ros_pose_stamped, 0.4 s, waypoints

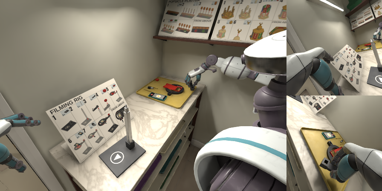R 709 -534 958, 11 -8 -99, 69 72 2, 18, tips 21 40 153, 34 77 155, 9 78 154. L 578 561 1161, 30 -39 -87, -76 45 -46, 119, tips 21 14 152, 30 -130 154, 6 -130 154. Base. Camera 101 440 1524, 68 -51 -53, -61 -79 -3
right_pose: {position: {x: 0.7085, y: -0.5337, z: 0.9576}, orientation: {x: 0.374, y: 0.925, z: -0.015, w: 0.064}}
right_gripper: {position: 0.0177}
right_thumb: {thumb_x: 0.0209, thumb_y: 0.0396, thumb_z: 0.1528}
right_index: {index_x: 0.0338, index_y: 0.0774, index_z: 0.1552}
right_middle: {middle_x: 0.0089, middle_y: 0.0780, middle_z: 0.1541}
left_pose: {position: {x: 0.5780, y: 0.5615, z: 1.1610}, orientation: {x: -0.459, y: 0.852, z: -0.249, w: 0.040}}
left_gripper: {position: 0.1190}
left_thumb: {thumb_x: 0.0214, thumb_y: 0.0135, thumb_z: 0.1519}
left_index: {index_x: 0.0299, index_y: -0.1296, index_z: 0.1536}
left_middle: {middle_x: 0.0058, middle_y: -0.1301, middle_z: 0.1545}
base: {forward: 0.0000, left: 0.0000, turn_left: 0.000}

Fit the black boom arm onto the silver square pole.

right_pose: {position: {x: 0.6549, y: -0.4585, z: 0.9905}, orientation: {x: 0.184, y: 0.969, z: -0.042, w: 0.163}}
right_gripper: {position: 0.0027}
right_thumb: {thumb_x: 0.0251, thumb_y: 0.0713, thumb_z: 0.1405}
right_index: {index_x: 0.0312, index_y: 0.0589, index_z: 0.1486}
right_middle: {middle_x: 0.0080, middle_y: 0.0632, middle_z: 0.1477}
left_pose: {position: {x: 0.5782, y: 0.5617, z: 1.1607}, orientation: {x: -0.459, y: 0.852, z: -0.249, w: 0.040}}
left_index: {index_x: 0.0299, index_y: -0.1295, index_z: 0.1536}
